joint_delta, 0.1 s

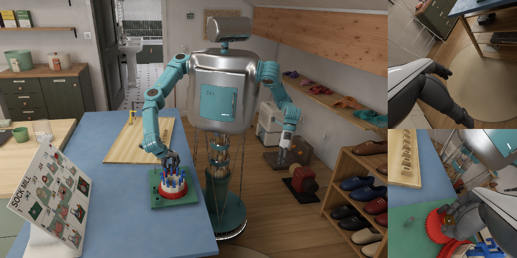R joints 71 11 -90 40 108 -92 -129, 458 -135 55, 0 0 -100, -91 42 0, 22, tips 16 28 124, 24 65 124, 6 65 124. L joints -45 14 34 144 38 -73 -4, 192 365 90, -14 -3 -99, -99 -5 14, 96, tips 15 12 123, 21 -106 124, 4 -106 125. Torso joints 392. Base. Camera 1375 311 794, -84 -30 -45, -34 94 1

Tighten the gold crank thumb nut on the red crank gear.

R499508501517499509517485t501516495i499494498m500493498 L499500501500501501499500 B500500500
